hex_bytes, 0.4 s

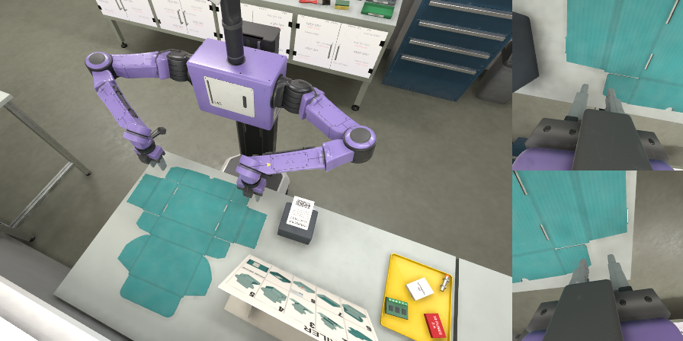R -429 900 570, 0 100 0, -94 0 35, 38. L -35 900 424, 0 100 0, -94 0 35, 35. Base. Camera 958, -2 86 51, 100 2 0

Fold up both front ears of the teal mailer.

7FB7DE995800800800FFF8038229948047F9801FFF800800800
